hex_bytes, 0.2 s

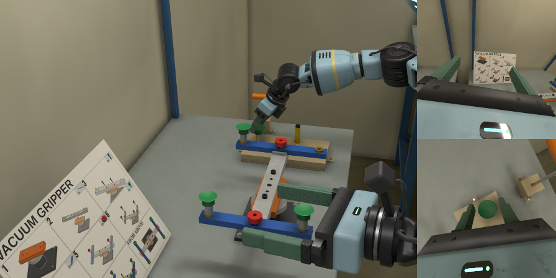R 122 742 1428, -42 86 27, 53 -1 85, 54. L 60 390 506, -89 8 45, 46 9 88, 110. Base. Camera 825, -2 48 88, 100 5 0

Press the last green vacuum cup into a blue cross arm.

7BC801873800800800834800800800800800800000800800800
